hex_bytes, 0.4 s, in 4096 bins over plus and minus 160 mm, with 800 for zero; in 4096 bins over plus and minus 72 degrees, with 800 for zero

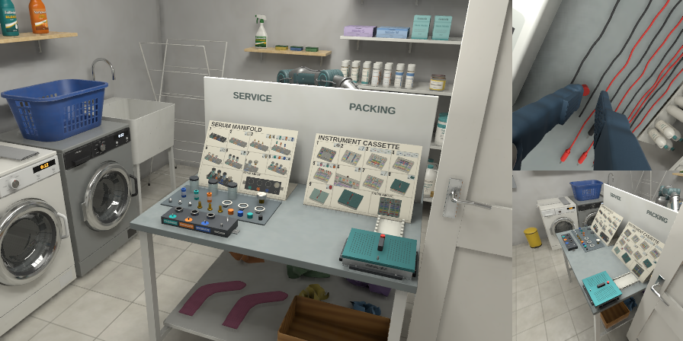R 565 731 2010, 3 97 26, 10 -26 96, 22. Base. Camera 786, 1 37 93, 100 -2 0

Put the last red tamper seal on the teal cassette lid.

7FC7EF82A8007FC7FBC10800800800
